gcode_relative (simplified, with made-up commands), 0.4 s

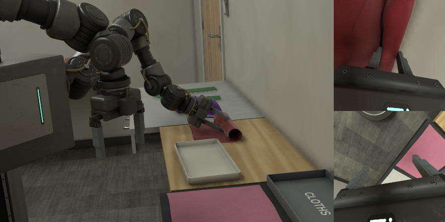R 453 59 202, 0 0 -100, 0 100 0, 110. L 236 771 38, 61 58 -53, 39 37 85, 38. Base. Camera 1196 -618 532, -64 72 -25, 76 65 -7

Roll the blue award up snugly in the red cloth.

T2 G91 G1 X-1.4 Y-1.9 Z0.2 A-0.5 B0.0 C0.0 S52.7
